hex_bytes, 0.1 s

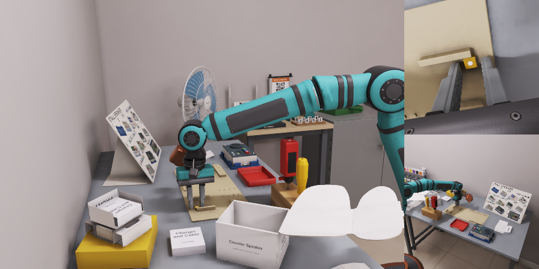R -36 490 1001, 0 100 0, -98 0 -22, 24. Camera 515, -1 26 97, 100 4 0

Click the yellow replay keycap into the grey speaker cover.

800800800800800800C77
